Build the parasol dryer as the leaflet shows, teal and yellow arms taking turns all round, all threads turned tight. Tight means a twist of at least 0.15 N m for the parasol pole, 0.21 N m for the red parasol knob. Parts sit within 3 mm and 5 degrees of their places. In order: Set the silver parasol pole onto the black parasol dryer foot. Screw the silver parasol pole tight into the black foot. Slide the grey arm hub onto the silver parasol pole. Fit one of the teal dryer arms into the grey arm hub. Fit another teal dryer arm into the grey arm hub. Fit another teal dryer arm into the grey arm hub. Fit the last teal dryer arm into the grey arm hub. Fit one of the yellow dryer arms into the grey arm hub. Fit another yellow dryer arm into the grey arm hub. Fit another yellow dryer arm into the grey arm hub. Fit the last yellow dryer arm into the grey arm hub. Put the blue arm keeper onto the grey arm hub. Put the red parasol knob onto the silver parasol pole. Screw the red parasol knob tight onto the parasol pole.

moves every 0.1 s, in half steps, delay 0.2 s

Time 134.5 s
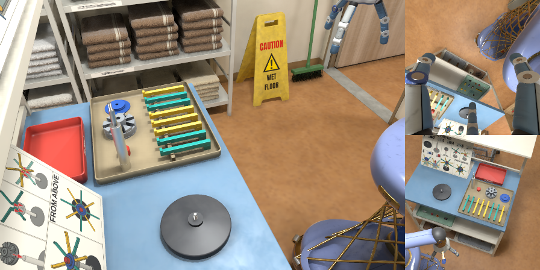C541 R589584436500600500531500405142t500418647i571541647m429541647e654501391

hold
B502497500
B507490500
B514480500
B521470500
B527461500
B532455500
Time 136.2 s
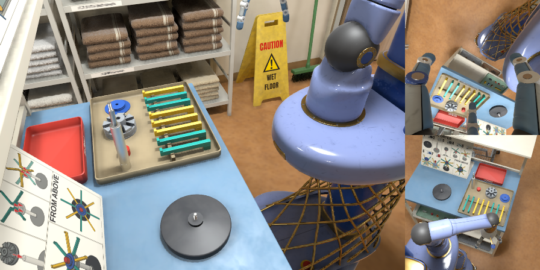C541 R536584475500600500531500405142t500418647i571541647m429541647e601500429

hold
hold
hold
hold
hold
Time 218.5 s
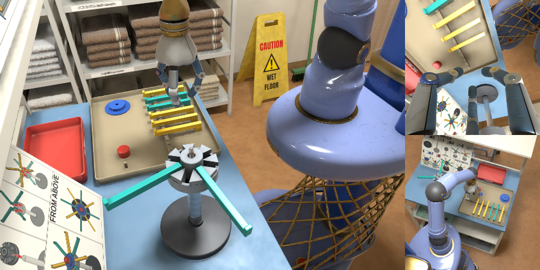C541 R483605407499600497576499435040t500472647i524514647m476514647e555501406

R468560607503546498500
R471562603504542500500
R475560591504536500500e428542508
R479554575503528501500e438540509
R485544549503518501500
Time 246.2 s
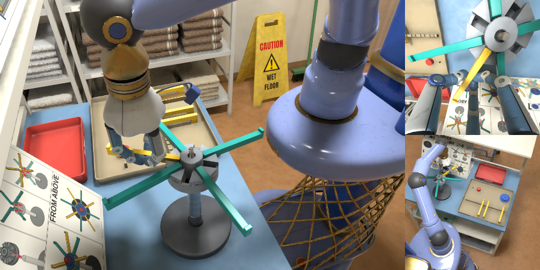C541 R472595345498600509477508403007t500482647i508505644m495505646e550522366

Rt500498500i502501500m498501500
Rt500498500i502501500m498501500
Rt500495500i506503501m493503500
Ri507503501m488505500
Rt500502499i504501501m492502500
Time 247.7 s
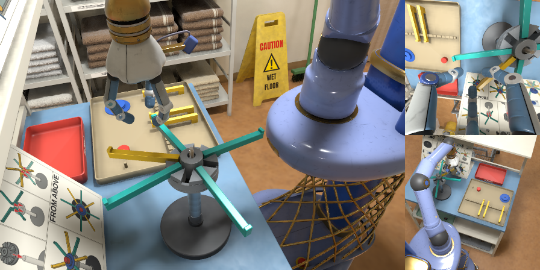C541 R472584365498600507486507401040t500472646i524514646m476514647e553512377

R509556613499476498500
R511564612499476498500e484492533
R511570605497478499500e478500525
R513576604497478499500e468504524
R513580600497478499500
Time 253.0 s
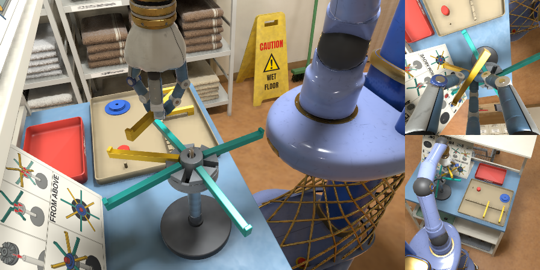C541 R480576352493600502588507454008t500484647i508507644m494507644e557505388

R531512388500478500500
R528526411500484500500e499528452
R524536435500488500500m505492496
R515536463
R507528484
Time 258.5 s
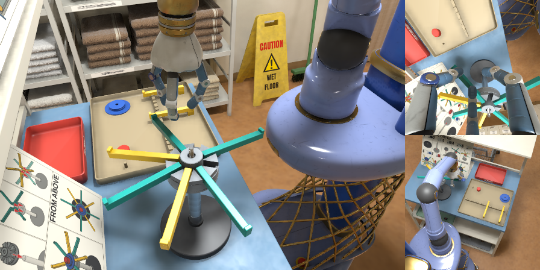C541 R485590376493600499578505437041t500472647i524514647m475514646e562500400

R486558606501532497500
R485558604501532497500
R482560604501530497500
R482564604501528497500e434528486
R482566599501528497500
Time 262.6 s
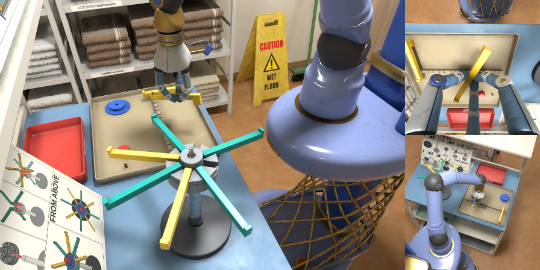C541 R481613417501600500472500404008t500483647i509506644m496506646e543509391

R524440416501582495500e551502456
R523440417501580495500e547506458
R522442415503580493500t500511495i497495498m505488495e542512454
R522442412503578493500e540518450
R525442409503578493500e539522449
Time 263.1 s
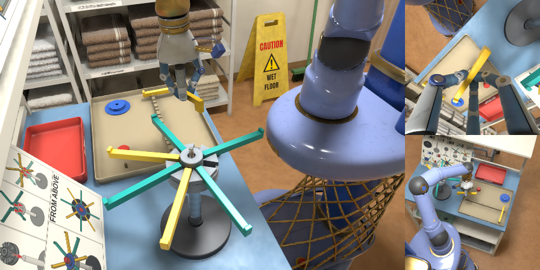C541 R487596395505600499415503448008t500483647i509506644m496506645e559508381

R527444409504572495500e536524451
R526450410504566495500e532526453
R523466417502552496500t500512495i497496498m504488495e523526461
R517484431501538497500e516524467
R511504456501524497500
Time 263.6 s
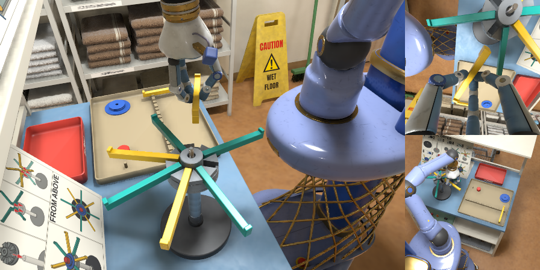C541 R494582372508600499401508510008t500483647i509505644m496505646e569514368

R506516478499512498500
R501514495499504498500i498496498m504488495
R502508499
hold
hold
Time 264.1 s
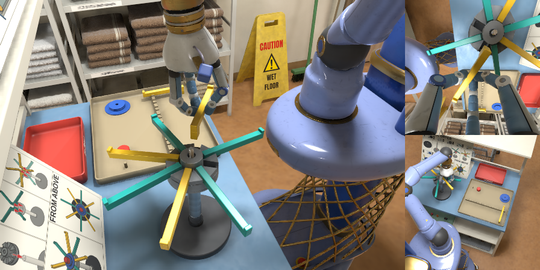C541 R496583364509600499404509525008t500482647i509505644m495505646e572518363

Rt500513494i499495499
hold
hold
R499502498502500499500
R498506497505500497500
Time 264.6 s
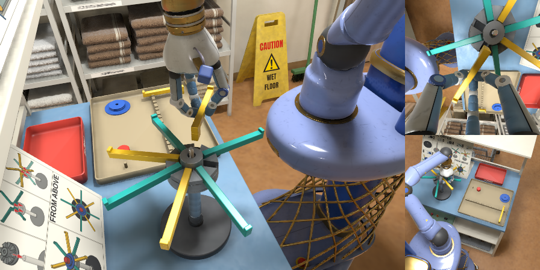C541 R496584364509600499404509525008t500482647i509505644m495505646e572518362

R496512493509498495500
R496518493511498496500
R497524495510498497500
R501526497
R500528500502500499500i500494498m503489495
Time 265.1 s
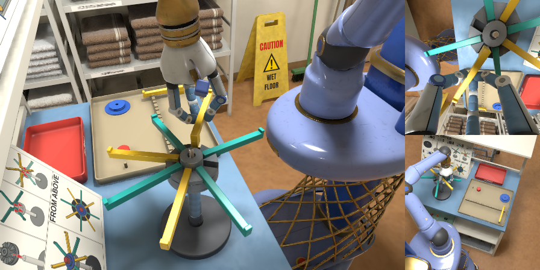C541 R495587363512599505404511525008t500482647i509505644m495505646e569521360

R500528500
R500524500
R500520500
R500512500
hold
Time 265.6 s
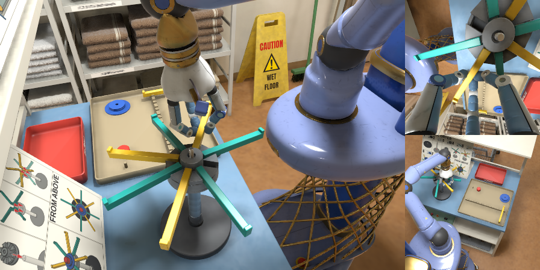C541 R495594363513599507404511525008t500482647i510505644m495505645e568523357

hold
hold
R500500500500498500500t500507497i500497499m502495498
Rt500499500i499500500m501500500
R501500502500498500500i501500500m499500500
Rt500499500i502501500m498500500
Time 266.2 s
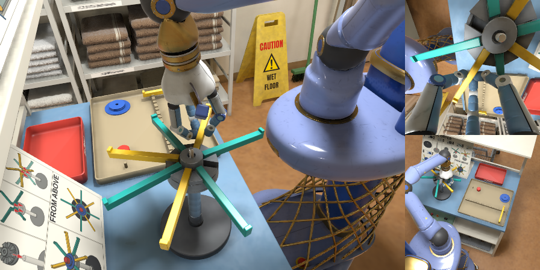C541 R495595363513599507404511524008t500482647i510505644m495505645e568524357

Rt500499500i503501500m498501500
Rt500498499i503501500m497501499
Rt500494499i507504501m489505500
Rt500496500i507504502m488505501
Rt500501500i504502502m492503501
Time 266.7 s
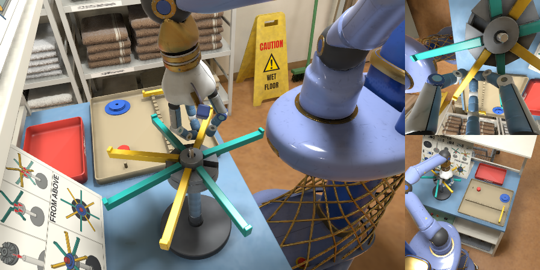C541 R495595363513599507403511523014t500479647i512506644m493507646e568523357

R499490498t500498500i506504502m491504501e499502498
R499476498500502500500t500496500i507504501m492504501e498500501
R496454509497498499500m493503500e498488513
R491436524497490499500
R483454557496476500500
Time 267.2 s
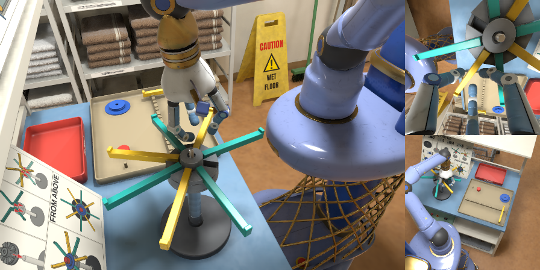C541 R495593363513599507404511524034t500474647i521512647m479513647e568524357

R475492591495460499500i501501500
R469520612493448500500
R466534615491440501500e461470551
R469540612491436501500e458476551
R469542609492432502500e456478554
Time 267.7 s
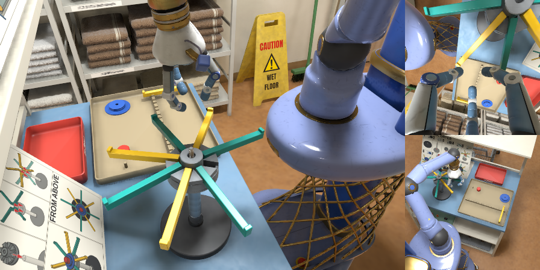C541 R490586380512599505401512497041t500472647i525514647m475514646e563515368

R471542608492430502500e455482557
R471542608493428504500e452488556
R470544606495428503500
R470544606495428503500
R470546606493426504500
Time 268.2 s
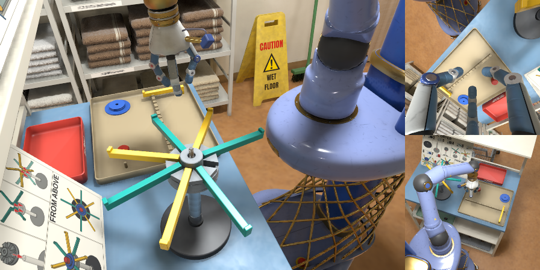C541 R482598409508600503421508439041t500472647i525514647m475514646e550510382

R470548606494428506500e441512554
R472548605496430505500e440520552
R470552606496432505500e437524558
R470556606497436507500e438528565
R471560603497440507500
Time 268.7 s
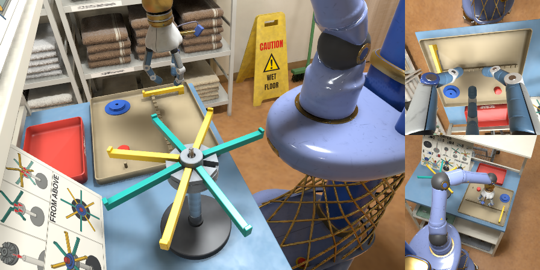C541 R474610436504600501475502403041t500472647i525514647m475514646e534513397

R476560589499450505500
R482558571500462504500
R487548545500476504500
R493538523499486503500
R498524508
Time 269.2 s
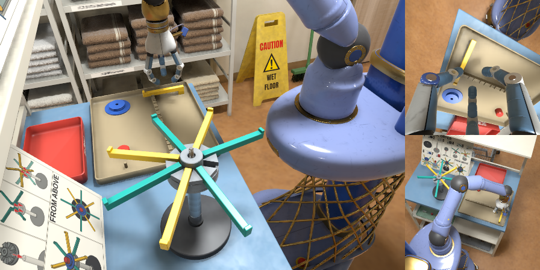C541 R468625461501600500524499403041t500472647i525514647m475514646e519521414

R499512503501498502500
hold
hold
hold
hold
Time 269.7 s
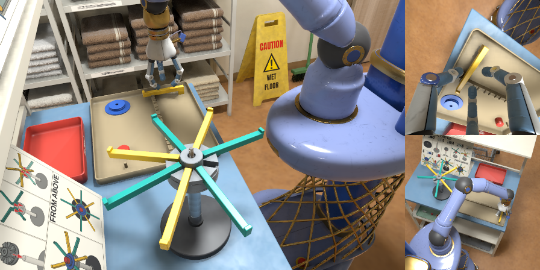C541 R467630464500600500530500405041t500472647i525514647m475514646e517524417

hold
R503508501500502500500t500505500i496498500m503499501
R504518502t500506500i495497500m504498501
R504530502500502500500t500506500m504498500
R501536502t500506500i495497500m505497500e484518500
R500528500t500506500i495497500m505497500e487516498
R500514500t500506500i495497500m505497500e493508500
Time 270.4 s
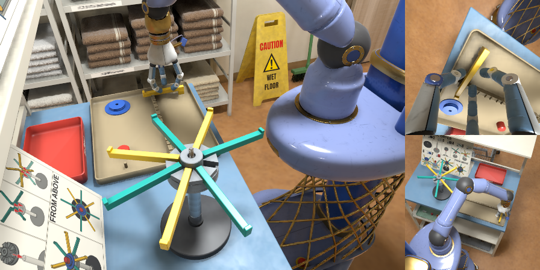C541 R467635464500600500529500404031t500478647i521512647m479512647e515525418

Rt500506500i495497500m505497500
Rt500506500i495497500m505497500
Rt500501499i499499499m506496499
Rm506496499
Rm506495499
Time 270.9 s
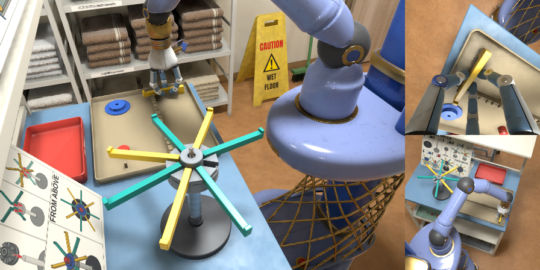C541 R467638464500600500529500404018t500484648i515509648m485510648e514527418

Rm506495499
Rm506495499
R500490500m507495498
R501476497500502500500t500503499i499500500m504496498
R507458484500514500500t500507497i495497498m507494495
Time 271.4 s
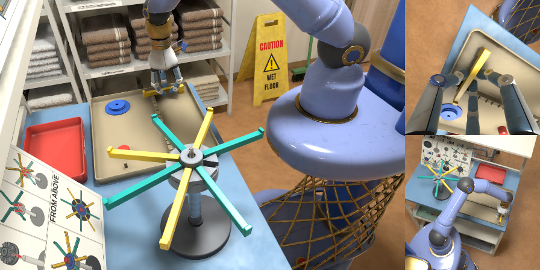C541 R467638464500600500529500404015t500482647i515508646m490507649e514527418

R514442468500530500500t500510495i490494495m511491492
R524434442499548498500t500512494i489493494m512490491
R532434421499562498500i493495496e556456434
R538436408499572498500i496496497m507490494e566458428
R539440405497576499500t500511495e572460434
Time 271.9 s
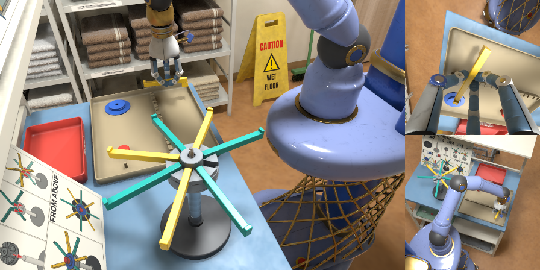C541 R471624455500600499503499400008t500483647i509506644m496507646e521520412

R540444407496580498500e573466443
R540448407497584495500i496495498m506489495e575470446
R538450408498586497500e575476451
R539452409498586497500e577482454
R539454409497588495500t500512495i497495497m505488494e575490453
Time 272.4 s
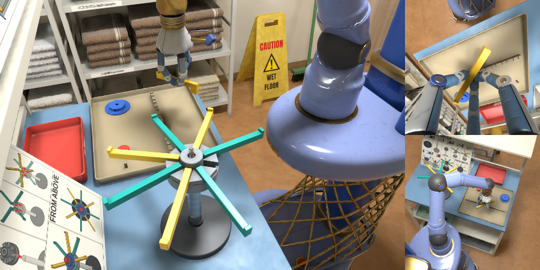C541 R481609430499600498436498423008t500483647i509506644m496507646e541509395

R537456410495590496500e571498446
R536456409495590496500e567508437
R537458410497590495500e564522427
R536458409497590495500e561536419
R535458407497590495500t500513494i498496498m504488495e559546416
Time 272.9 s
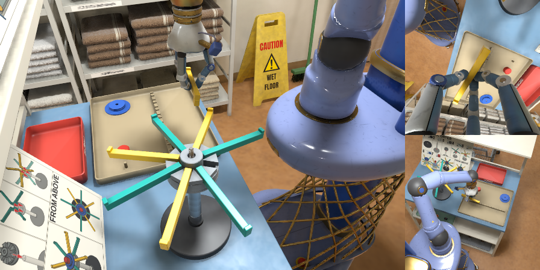C541 R491598407499600496400498494008t500483647i510506644m496506646e561507381

R536460404495590496500e555552421
R536462404494588494500e552556427
R536464404496586493500
R534466401496586493500
R535470398496584493500
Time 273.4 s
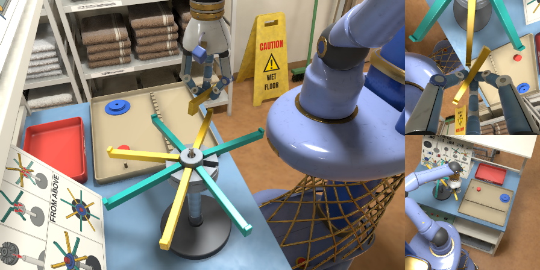C541 R501587382498600494427503568008t500483647i510506644m496506646e577519360

R534472393496582493500t500513493i499495499m503488495
R534478389496578493500e539542475
R533488387494572494500e540520493
R529500399494560494500e535510500
R523514417497546495500e524518493
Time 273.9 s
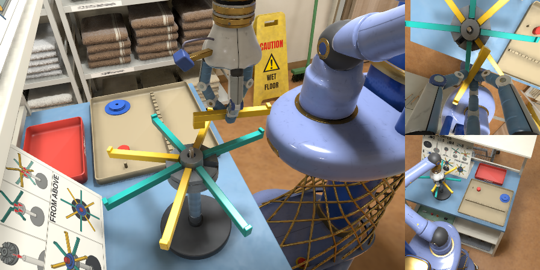C541 R510580354498600493492507599008t500483647i510505644m496506646e589534349

R512522446498532497500
R506524471497520499500
R501518490
R501510497
hold
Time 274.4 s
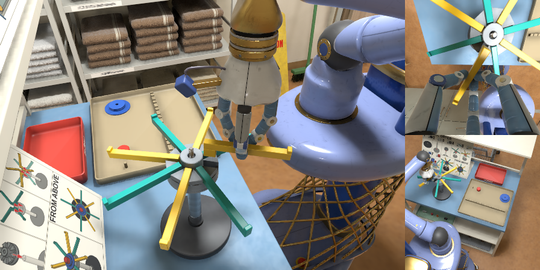C541 R514584339498600491525509596008t500483647i510505644m496505646e594539347

R500500500
hold
Rt500514493i500495499m503489496
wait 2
R498504501499502498500
R497510502
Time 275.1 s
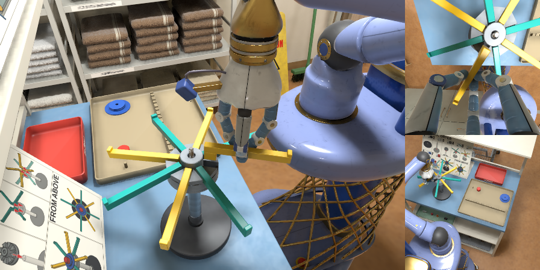C541 R514585339498600491525509596008t500483647i510505644m496506646e595539346

R496520505498504497500
R498526504
R499530503
R500530500
R500526500
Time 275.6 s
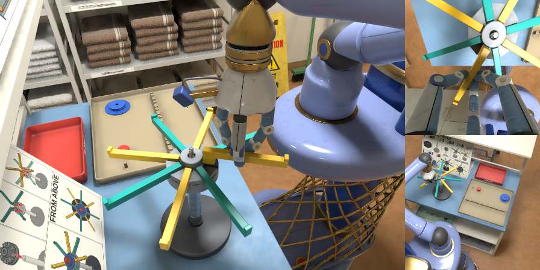C541 R513588339500599490527510596008t500483647i510505644m496506646e594540346

R500522500
R501516502
hold
R500502500
hold
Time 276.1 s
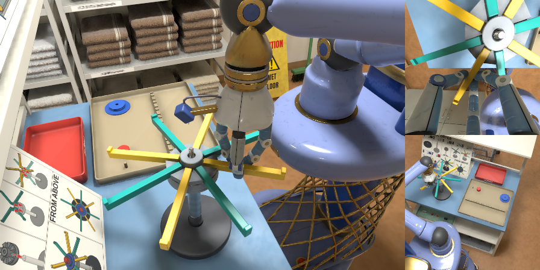C541 R513595339500599490527510596008t500483647i510505644m496506646e594542345

hold
hold
Rt500507497i500497499m502495498
R500498500500498500500t500501500i499500500m501500500
Rt500499500i501500500m499500500
Rt500499500i502501500m498500500
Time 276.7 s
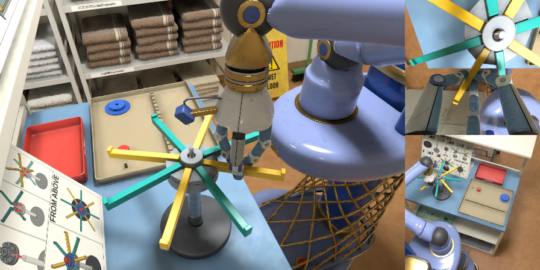C541 R513595339500599490527510596009t500482647i510506644m496506646e594542344

Rt500498499i503501500m497500500
Rt500498499i503501500m497501500
Rt500494499i507504501m488505500
Rt500495500m488505501
Rt500501500i503502501m492502500
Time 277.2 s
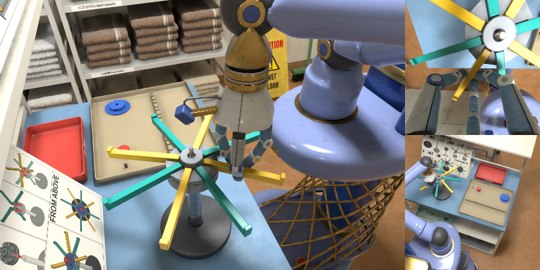C541 R513595339500599490526510596015t500479647i513507645m493507646e594542345

R498490501t500498500i505503501m492503500e499502498
R498476501500502500500t500492500i510506501m489505500e498496501
R494456510500500500500t500485500i514508501m486508501e491482508
R487438524500496500500t500483500i516509500m484509500e480468514
R466444553500490500500t500489500e461462516
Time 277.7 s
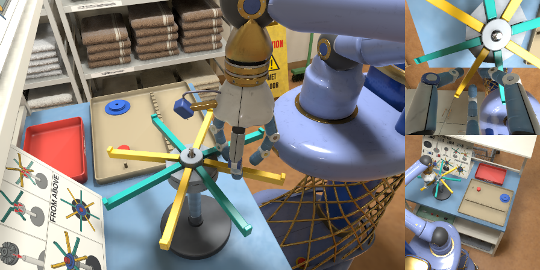C541 R513592339500600490527510596040t500471647i523514646m477514646e594542345

R444472582501486502500i507504500e440462517
R429496600501482502500e428466515
R428510606503480501500e420470518
R430520605504478502500e419476520
R429526603504478502500e417480524
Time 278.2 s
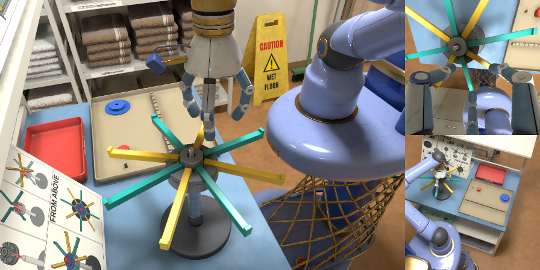C541 R501583358500600490515510598070t500457647i537521646m463522646e582533349

R428530601504476502500e411484527
R427534600505474504500e411490530
R428536599505474504500e409496535
R429540596504474502500e409504538
R426542598502474503500e404510543
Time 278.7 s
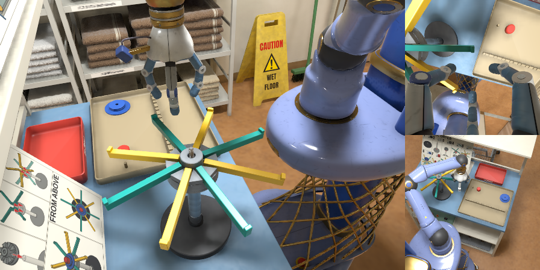C541 R482591385501600493493507600070t500457647i537521647m463522646e558527356

R425544596503474505500e407516546
R427546592505474504500e409522550
R427550592505472504500e409530554
R424552592502474503500e410536560
R424554592502476503500e415542565
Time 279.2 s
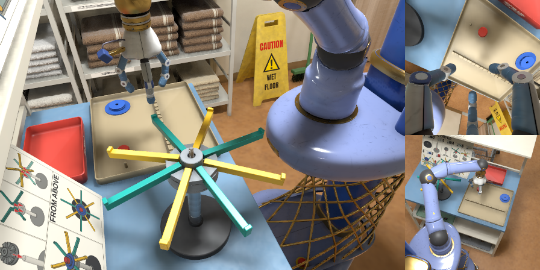C541 R463602410501600496470504595070t500457647i537521647m463522646e533530368

R425556589502476503500e420550569
R426558586502476503500
R427562585502478503500
R428564582502480503500
R435564571502484503500
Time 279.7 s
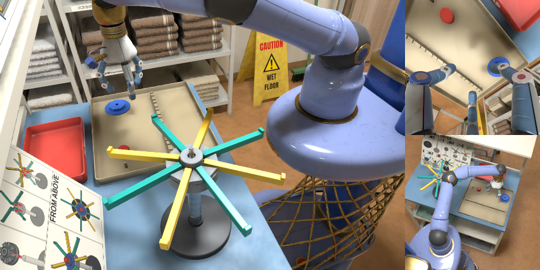C541 R443616434501600498449502586070t500457647i537521647m463522646e510543386

R449560556502488503500
R466550537499492503500
R479538519499496503500
R491524508
R496514500
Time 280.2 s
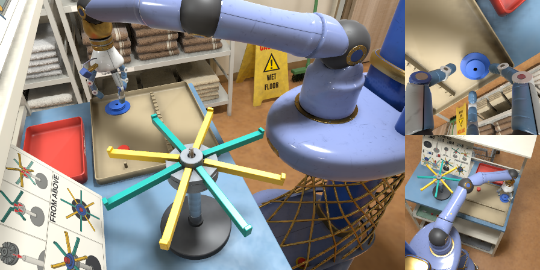C541 R430631449501600499439501579070t500457647i537521647m463522646e498557406

hold
hold
hold
hold
hold
R500508500t500504500i497498500m503498500e500510493
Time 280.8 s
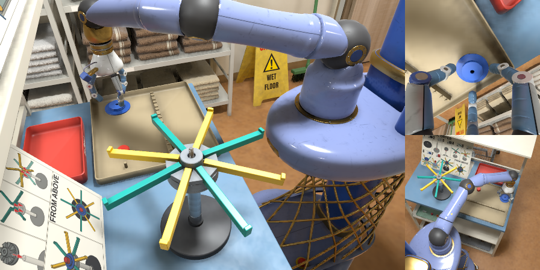C541 R429633449500600500439500579070t500457647i537521647m463522646e498560407

R503516501t500505500i496498500m504498500
R503528501t500505500i496498500m504498500
R501532502t500505500i496498500m504498500
R498524501t500505500i496498500m504498500
R500512500t500505500i496497500m504497500
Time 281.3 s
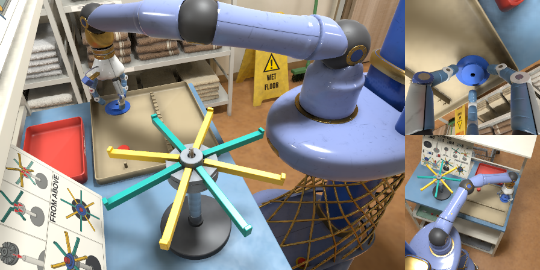C541 R429638449500600499439501579061t500462647i534520647m466520646e497562407

Rt500505500i496497500m504497500
Rt500505500i496497500m504498500
R500500500t500505500i496498500m504498500
Rt500505500i496498500m504498500
Rt500502500i499499500m501499500
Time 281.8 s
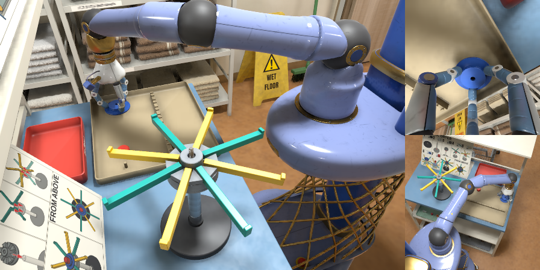C541 R429640449500600500439500579047t500470647i528516647m472516646e497563407

Rt500505498i494496498m505497498
Rt500509496i489494496m510494496
Rt500511496i487492495m512492495
R500498500
R500490500t500509497m512493496
R502478496
R510460485500496500500
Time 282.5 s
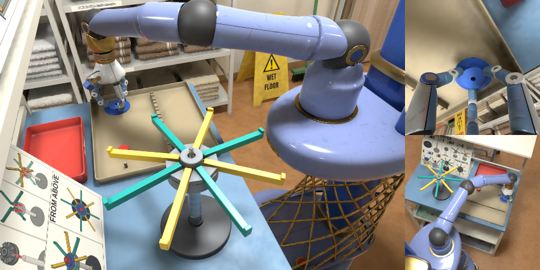C541 R429640449500600500439500579044t500472646i526515646m473515646e497563407

R518444471500490500500
R530432452500486500500
R540426434500482500500e538440431
R548426420502480499500
R551428414501478497500
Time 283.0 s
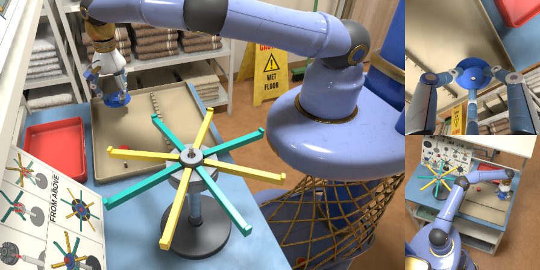C541 R434627442499600499433500574044t500472646i526515646m474516646e501554400

R551430414501476497500
R552432411501474497500e566444440
R554434407501472497500e570450442
R555436409501470497500e573452450
R554438410499470498500e576454459
